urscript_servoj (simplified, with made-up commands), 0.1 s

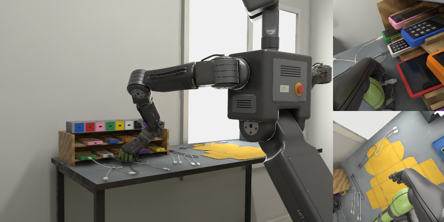R joints 121 78 -120 77 -50 76 -121, 470 -418 270, -4 91 -42, 55 -33 -77, 96, tips 15 -12 123, 21 106 124, 4 106 125, -13 107 122, -28 104 102. L joints 85 33 -124 84 -126 81 -15, 547 311 -4, 32 2 -95, 3 -100 -1, 1, tips 18 -34 106, 19 -56 108, 6 -43 72, -10 -40 64, -21 -39 58. Torso joints 425. Base. Camera -732 999 303, 81 -58 -5, -58 -82 1
right: servoj([2.1106, 1.3699, -2.0941, 1.3406, -0.8813, 1.3195, -2.1064])
right: rq_move(0)
right: set_thumb([0.015, -0.012, 0.123])
right: set_index([0.021, 0.106, 0.124])
right: set_middle([0.004, 0.106, 0.125])
right: set_ring([-0.013, 0.107, 0.122])
right: set_little([-0.028, 0.104, 0.102])
left: servoj([1.4854, 0.5763, -2.1555, 1.4695, -2.1943, 1.4061, -0.2565])
left: rq_move(253)
left: set_thumb([0.018, -0.034, 0.106])
left: set_index([0.019, -0.056, 0.108])
left: set_middle([0.006, -0.043, 0.072])
left: set_ring([-0.010, -0.040, 0.064])
left: set_little([-0.021, -0.039, 0.058])
set_torso([0.425])
set_base([0.000, 0.000, 0.0000])

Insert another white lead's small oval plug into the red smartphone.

left: servoj([1.4878, 0.5795, -2.1567, 1.4755, -2.1939, 1.4090, -0.2551])
left: rq_move(255)
left: set_thumb([0.019, -0.044, 0.101])
left: set_index([0.021, -0.046, 0.102])
left: set_middle([0.006, -0.043, 0.069])
left: set_ring([-0.010, -0.040, 0.061])
left: set_little([-0.020, -0.039, 0.056])
set_base([0.000, 0.000, -0.0002])
